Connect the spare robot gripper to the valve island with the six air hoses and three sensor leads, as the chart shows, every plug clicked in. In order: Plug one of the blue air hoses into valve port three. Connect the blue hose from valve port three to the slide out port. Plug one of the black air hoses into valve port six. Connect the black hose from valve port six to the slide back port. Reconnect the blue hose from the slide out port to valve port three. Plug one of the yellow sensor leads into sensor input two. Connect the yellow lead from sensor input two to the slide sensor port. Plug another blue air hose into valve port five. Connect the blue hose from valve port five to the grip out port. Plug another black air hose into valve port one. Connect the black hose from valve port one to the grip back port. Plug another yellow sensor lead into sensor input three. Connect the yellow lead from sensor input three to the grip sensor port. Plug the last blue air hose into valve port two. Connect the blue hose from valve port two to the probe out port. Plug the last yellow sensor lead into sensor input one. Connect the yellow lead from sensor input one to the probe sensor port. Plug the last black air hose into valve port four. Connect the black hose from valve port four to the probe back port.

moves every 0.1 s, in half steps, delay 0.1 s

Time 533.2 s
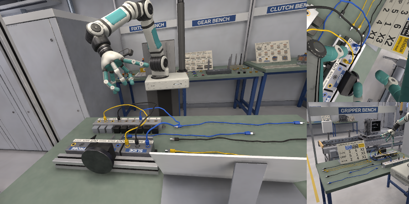C524 R474545395539588472461488409054t500466643i611464631m520528643r479529644l389464631e496459499

R609552555525474537500t500498494m501501495r500500493
R611552559525476534500t500502495m499499495
R609552562523482530500t500504495m498497494r502497494
R608550566518490523500m498497495r503496495
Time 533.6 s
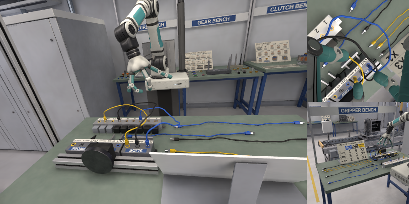C524 R495556406520598491478496403055t500465637i612464630m521528637r479529637l388464629e505457504

R608548569511498518500t500503496m497497496r503496496
R605546570505504516500m497496499r503496499
R599550568503506512500t500502499r503497500
R585560557503504510500t500502500m497496500r503496500
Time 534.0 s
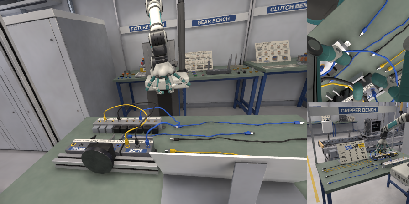C524 R518567420506600498479500402045t500468632i612464630m517524633r483524633l388464629e509456511

R564572541502504507500t500503500m497496499
R538590519502502504500t500503500r502497500
R516602502
R502602494500500500500t500503500
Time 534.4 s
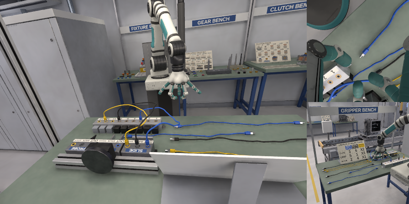C524 R530584427500600500477500403037t500471633i612464630m515520632r485521633l388464629e513458502

R498590493t500502499m499499500r501498499l500500501
R496566495t500504498i499500501m498497499r502497498l501500502
R497542498t500502500i501499499m500500501r499500500l500500501
R497518500m501501501
